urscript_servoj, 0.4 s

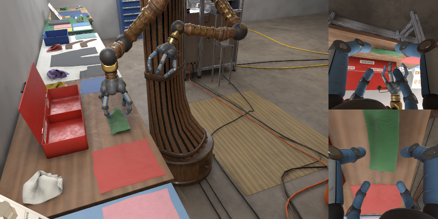R joints -11 -45 84 113 46 -101 -61, -29 -711 962, 1 0 -100, 100 5 1, 111, tips 0 -65 179, 65 0 179, 0 65 179, -65 0 179. L joints -21 51 -99 120 34 -71 -16, 29 -360 1050, -21 -53 -82, 87 27 -40, 79, tips 0 50 179, 50 0 179, 0 -50 179, -50 0 179. Torso joints 532. Base. Camera 727 -1552 1599, -42 75 -51, 88 47 -3
servoj([-0.1934, -0.7921, 1.4623, 1.9658, 0.8104, -1.7640, -1.0652]) # right
rq_move(111) # right
set_thumb([0.000, -0.065, 0.179]) # right
set_index([0.065, 0.000, 0.179]) # right
set_middle([0.000, 0.065, 0.179]) # right
set_ring([-0.065, 0.000, 0.179]) # right
servoj([-0.3729, 0.8823, -1.7318, 2.0956, 0.5986, -1.2459, -0.2728]) # left
rq_move(151) # left
set_thumb([0.000, 0.050, 0.179]) # left
set_index([0.050, 0.000, 0.179]) # left
set_middle([0.000, -0.050, 0.179]) # left
set_ring([-0.050, 0.000, 0.179]) # left
set_torso([0.532])
set_base([0.000, 0.000, 0.0000])

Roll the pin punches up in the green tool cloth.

servoj([-0.0925, -0.7729, 1.3538, 1.9601, 0.7630, -1.6974, -1.1018]) # right
rq_move(105) # right
set_thumb([0.000, -0.067, 0.179]) # right
set_index([0.067, 0.000, 0.179]) # right
set_middle([0.000, 0.067, 0.179]) # right
set_ring([-0.066, 0.000, 0.179]) # right
servoj([-0.3744, 0.8819, -1.7313, 2.0934, 0.5988, -1.2452, -0.2733]) # left
set_thumb([0.000, 0.049, 0.179]) # left
set_middle([0.000, -0.049, 0.179]) # left
set_ring([-0.049, 0.000, 0.179]) # left
set_base([0.000, 0.000, -0.0002])
